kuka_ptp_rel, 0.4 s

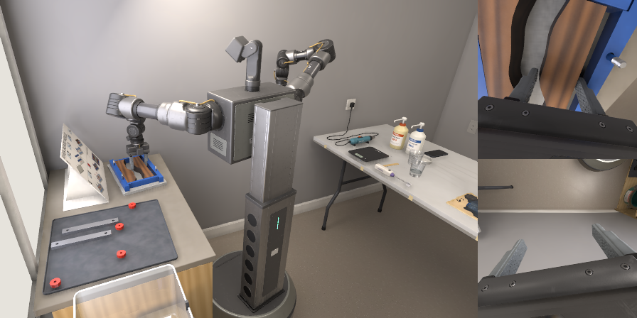R joints -11 122 9 121 -70 25 132, 365 -506 299, 0 0 -100, 0 100 0, 110. L joints 92 34 -121 82 -62 4 -46, 569 334 45, 0 3 -100, -9 -100 -3, 63. Torso joints 759. Base. Camera -939 873 869, 69 -57 -45, -62 -78 4

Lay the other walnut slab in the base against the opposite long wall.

R: PTP_REL {A1 -0.16, A2 -0.18, A3 -0.24, A4 -0.51, A5 0.02, A6 -0.05, A7 -0.58}
L: PTP_REL {A1 -0.94, A2 4.08, A3 2.99, A4 -2.08, A5 3.52, A6 8.46, A7 -5.00}
